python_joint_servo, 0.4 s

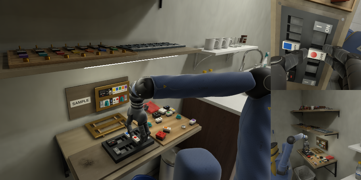R joints 161 13 -105 108 -66 65 -26, 449 101 71, 0 0 -100, -80 -59 0, 36, tips 0 -30 177, 15 26 177, -15 32 179. Torso joints 186. Base. Camera -209 233 602, 91 -17 -38, -17 -98 2
arm.servo_j([2.805, 0.228, -1.827, 1.888, -1.153, 1.143, -0.451])
arm.gripper.move(0.036)
arm.move_thumb(0.000, -0.030, 0.177)
arm.move_index(0.015, 0.026, 0.177)
arm.move_middle(-0.015, 0.032, 0.179)
torso.move(0.186)
base.move(0.000, 0.000, 0.000)

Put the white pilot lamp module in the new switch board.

arm.servo_j([2.798, 0.226, -1.826, 1.893, -1.150, 1.137, -0.450])
arm.gripper.move(0.035)
arm.move_thumb(0.000, -0.030, 0.176)
arm.move_index(0.015, 0.028, 0.178)
arm.move_middle(-0.015, 0.029, 0.177)
